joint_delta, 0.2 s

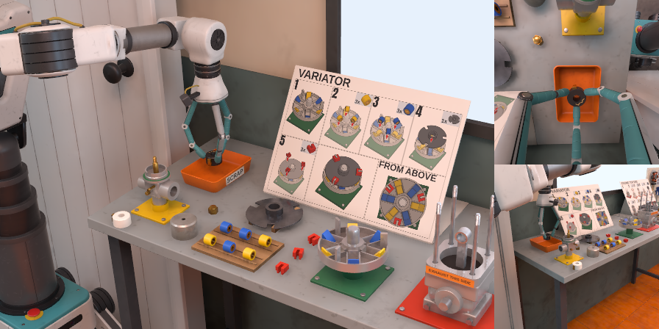R joints 107 -12 -101 84 102 -79 -60, 498 262 68, 0 0 -100, -89 45 0, 35, tips 0 -24 199, 21 12 199, -21 12 199. Torso joints 271. Camera 1702 -989 952, -58 66 -47, 77 64 -5

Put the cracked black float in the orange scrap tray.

R497499498500498503502485t500506498i491494497m509495498
